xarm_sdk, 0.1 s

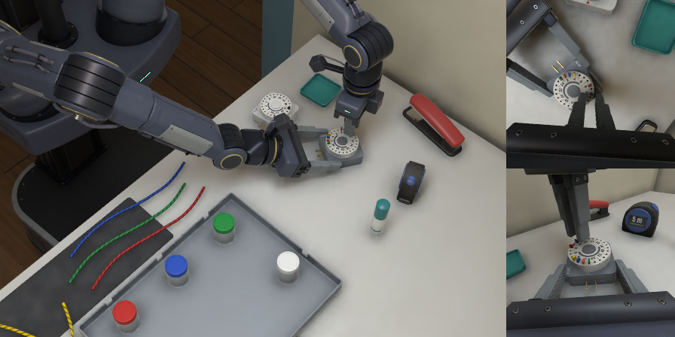R 623 138 823, 54 76 -36, 81 -58 0, 74. L 641 190 862, 0 0 -100, -18 98 0, 14. Camera 1037 -607 1966, -36 44 -82, 77 63 0
right.set_servo_cartesian([623.2, 137.8, 822.9, -179.5, -68.8, 53.8])
right.set_gripper_position(569)
left.set_servo_cartesian([640.7, 189.8, 862.4, -179.9, -0.2, -169.8])
left.set_gripper_position(107)

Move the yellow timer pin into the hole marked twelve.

right.set_servo_cartesian([623.1, 137.9, 822.6, -179.5, -68.7, 53.8])
right.set_gripper_position(492)
left.set_servo_cartesian([637.5, 186.9, 865.5, -179.9, -0.3, -159.8])
